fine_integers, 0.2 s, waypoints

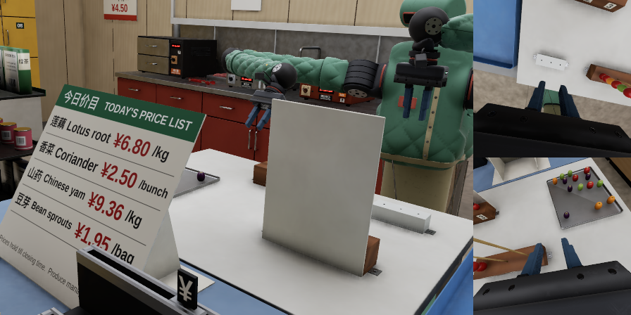R 641 -429 174, 69 -14 -71, -20 -98 0, 37. L 745 58 290, 0 0 -100, -16 -99 0, 28. Base. Camera 1923 206 476, -84 -46 -28, -49 87 5
64135,-42866,17431,28255,-2842,11660,3680,74454,5804,28963,31304,-2588,21,2770,0,0,0

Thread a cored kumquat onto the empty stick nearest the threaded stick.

66276,-47402,15848,28024,-3296,11678,3680,74442,5834,28955,31302,-2586,17,2770,-2,-6,-2
